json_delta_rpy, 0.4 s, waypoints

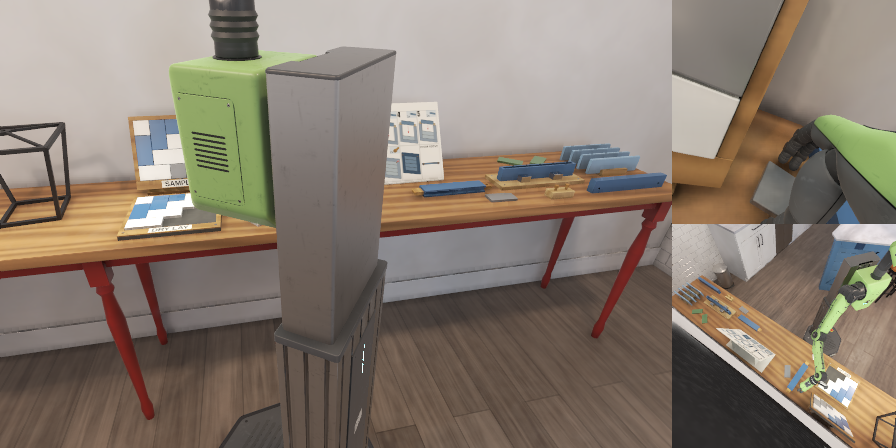R 505 -589 16, -1 -2 -100, 19 -98 1, 64, tips 15 7 124, 24 86 125, 7 86 125, -10 40 66. Base. Camera -311 511 628, 32 -80 -51, -92 -38 2

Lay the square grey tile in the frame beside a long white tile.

{"arm": {"position": {"x": -0.7, "y": -0.6, "z": -0.7}, "rotation": {"roll": -0.2, "pitch": -0.2, "yaw": 0.0}, "grip": 0.53, "thumb": {"thumb_x": 0.0, "thumb_y": 9.0, "thumb_z": 0.0}, "index": {"index_x": 0.0, "index_y": -9.0, "index_z": 0.0}, "middle": {"middle_x": 0.0, "middle_y": -8.0, "middle_z": 0.0}, "ring": {"ring_x": -0.1, "ring_y": 0.5, "ring_z": -1.1}}}
